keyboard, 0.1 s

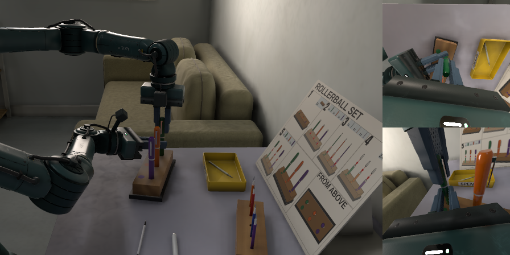R -64 467 983, 88 19 43, 44 -2 -90, 13. L -60 421 987, 0 100 0, 99 0 -11, 15. Base. Camera 548, 2 39 92, 100 -5 0

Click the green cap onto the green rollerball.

R> z18 L> z19
